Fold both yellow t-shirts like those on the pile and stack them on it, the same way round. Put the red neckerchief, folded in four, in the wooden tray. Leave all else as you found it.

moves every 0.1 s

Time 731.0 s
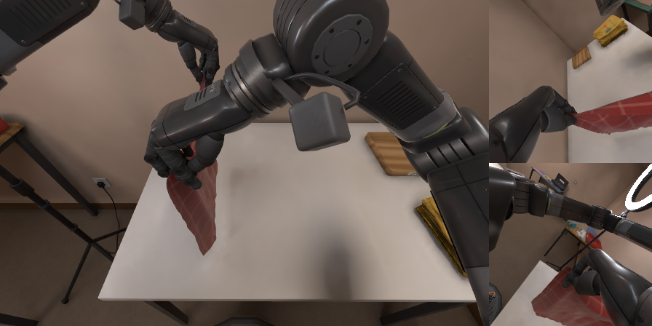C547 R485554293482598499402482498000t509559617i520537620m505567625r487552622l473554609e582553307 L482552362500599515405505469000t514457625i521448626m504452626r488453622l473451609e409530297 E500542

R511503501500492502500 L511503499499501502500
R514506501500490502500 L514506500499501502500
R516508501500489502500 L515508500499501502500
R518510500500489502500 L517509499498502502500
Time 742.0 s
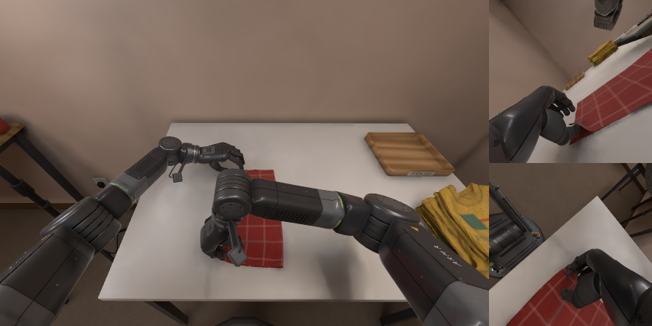C546 R495633300540591507410541485028t515524625i521566625m504568625r487567622l472569609e572594298 L496633369559580509420560494026t515474624i521433625m504433625r487433622l472432609e426594295 E500542

R498499499 L499498499i500501500
R498499499 L499497499
R499499499
L500498499
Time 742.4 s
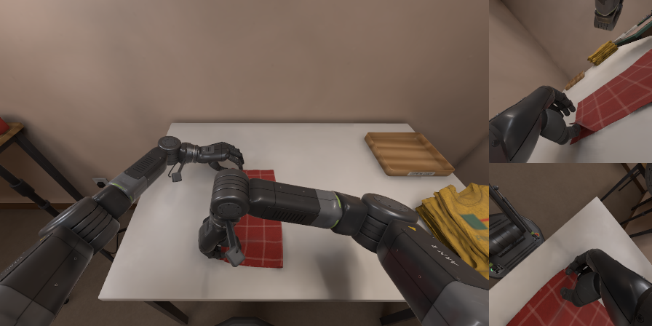C546 R494633300540591507410541485027t515526625i521567626m504568625r488567622l472570609e571594298 L496632369559580509420560494025t515473624i521434625m504434625r487433622l472432609e425594295 E500542

hold
hold
hold
R498499499500501500500 L497499499e496495501
R494499499 L494498499500499502500e492495500
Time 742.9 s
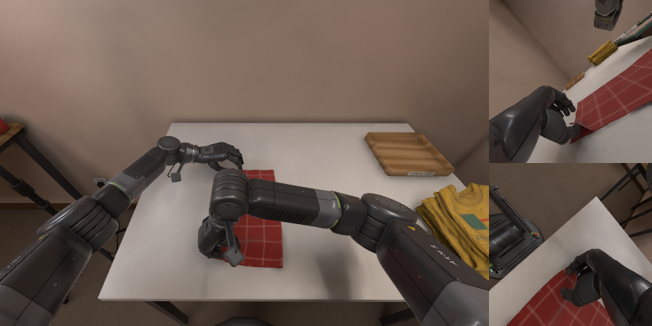C547 R493633300540591506410541486027t515526625i521567626m504568625r488567622l472570609e571594298 L494633369559580509420560494025t515473624i521434625m504434625r487433622l472432609e425594295 E500542

R490498499 L489497499499498504500
R488497499500501500500 L487497498499498505500
R488495500500503502500 L484496499498497508500
R488493501500504504500 L484494500497497509500
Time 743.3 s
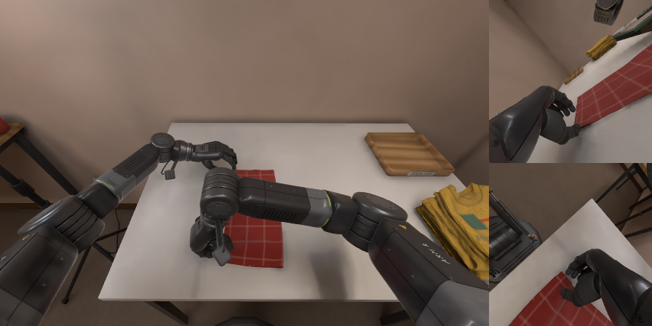C546 R489632300539592505409539488027t515526625i521567626m504568625r488568622l472570609e567594299 L489632369551585509415552490024t515473624i521434625m504434625r487433622l472431609e419592294 E500542

R490488502499506506500 L485490502496496511500
R493483502499507506500 L487487503496494511500
R497481503500507507500 L493484502496493510500
R500482504500508507500 L497486501496492509500
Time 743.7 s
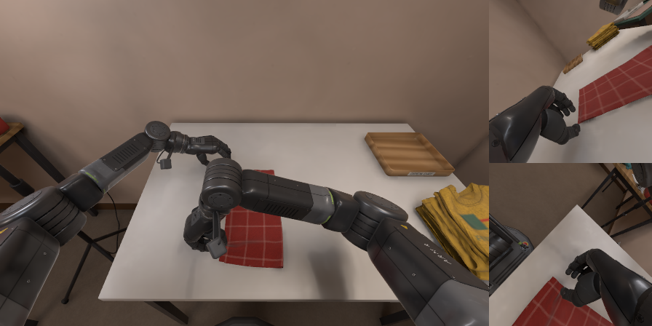C546 R485626302531595501405531497027t515526625i521567626m504568625r488568622l472570609e567594299 L484628370538592508410539480024t515473624i521434625m504434625r487433622l472431609e413585295 E500542

R504484505499509508500 L500487500495491508500
R506484506499509508500 L502488500495491507500
R510485508499509507500 L503488500495490506500
R513485509500509507500 L504488500495490506500
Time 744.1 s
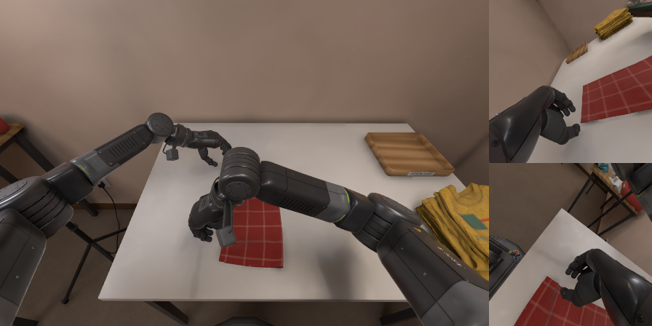C546 R488620304521598496403521509027t515526625i521567626m504568625r488568622l472570609e572594298 L484623371528596505411528465024t515473624i521434625m504434625r487433622l472431609e410579296 E500542

R517486510500510507500 L504489500495490506500e496480505
R519487510499509507500 L504489500495491506500
R520489510499508506500 L505490499496491506500
R519490509499507505500 L506491499496492505500
